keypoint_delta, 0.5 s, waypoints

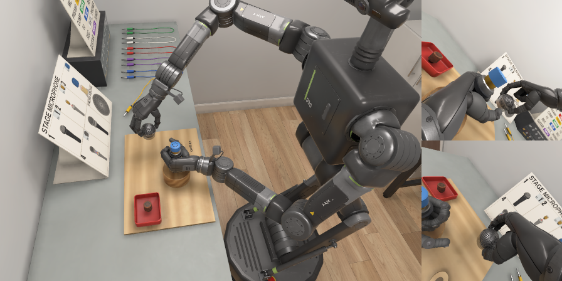R -189 812 775, 0 100 0, -84 -1 -55, 47, tips 15 15 124, 24 78 125, 7 77 126, -10 41 59, -21 40 53. L -122 823 708, -65 -7 76, 76 0 65, 9, tips 15 -16 124, 17 -41 88, 5 -38 71, -10 -34 65, -20 -32 63. Base. Camera 951, 4 74 67, 100 -5 0

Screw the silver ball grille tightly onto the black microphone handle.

R569390429486500499518500505t501522496i499489499m500489497r500501498l500501498 L499499499504502503497501498t499500500i500501500m500497494r499497494l502500500 B500500500
